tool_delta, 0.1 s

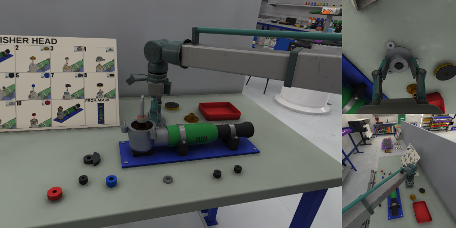R -30 378 757, 0 100 0, 13 0 99, 53. Base. Camera 403, 3 44 90, 100 -7 0

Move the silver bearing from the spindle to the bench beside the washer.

R500500481500500500500 B500500500
